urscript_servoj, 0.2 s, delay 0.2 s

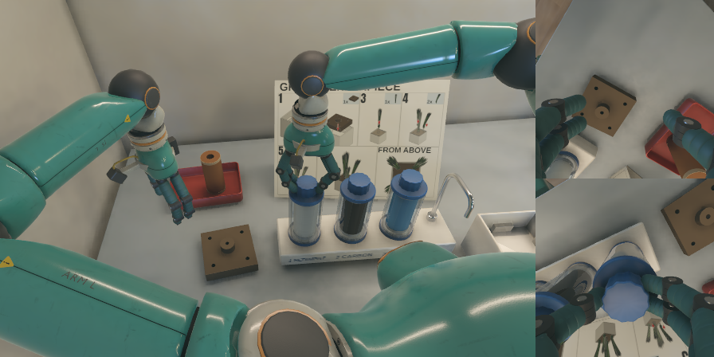R joints 121 20 -90 77 117 -80 16, 400 110 203, -1 -1 -100, 46 89 -1, 32, tips 0 -25 145, 12 23 146, -12 25 146. L joints 91 91 -76 105 -75 89 64, 412 378 200, -1 0 -100, 86 51 -1, 73, tips 0 46 145, 12 -45 146, -12 -45 147. Torso joints 486. Base. Camera -93 254 710, 72 -10 -69, -17 -99 -4
servoj([2.1085, 0.3469, -1.5650, 1.3521, 2.0480, -1.4016, 0.2728]) # right
rq_move(190) # right
set_thumb([0.000, -0.025, 0.145]) # right
set_index([0.012, 0.023, 0.146]) # right
set_middle([-0.012, 0.025, 0.146]) # right
servoj([1.5878, 1.5939, -1.3267, 1.8375, -1.3018, 1.5579, 1.1240]) # left
rq_move(106) # left
set_thumb([0.000, 0.046, 0.145]) # left
set_index([0.012, -0.045, 0.146]) # left
set_middle([-0.012, -0.045, 0.147]) # left
set_torso([0.486])
set_base([0.000, 0.000, 0.0000])

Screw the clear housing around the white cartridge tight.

servoj([2.1799, 0.3373, -1.6792, 1.3330, 2.1615, -1.3333, 1.0993]) # right
rq_move(220) # right
set_thumb([0.000, 0.005, 0.131]) # right
set_index([0.012, 0.001, 0.138]) # right
set_middle([-0.012, 0.000, 0.137]) # right
servoj([1.5870, 1.5909, -1.3276, 1.8345, -1.3024, 1.5580, 1.1238]) # left
rq_move(105) # left
set_middle([-0.012, -0.045, 0.146]) # left
set_base([0.000, 0.000, -0.0002])
